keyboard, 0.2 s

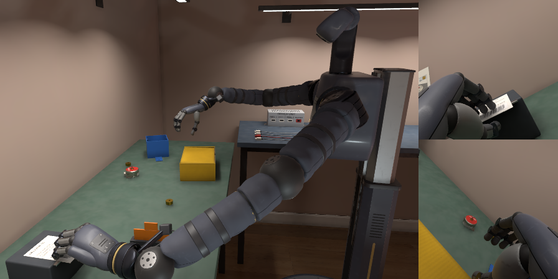R -104 341 1304, -24 94 -25, -88 -32 -35, 51, tips 15 14 125, 21 80 125, 4 81 125, -12 81 122, -27 83 109. L -295 425 574, -68 62 38, 63 77 -13, 19, tips 15 -30 125, 21 -63 126, 4 -65 125, -12 -65 122, -27 -68 110. Base. Camera 501, 0 28 96, 100 0 0

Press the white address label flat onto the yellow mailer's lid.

L> a1 r3 x10 thumb 1 -3 0 index 0 4 0 middle 0 3 0 ring 0 3 0 little 0 3 0
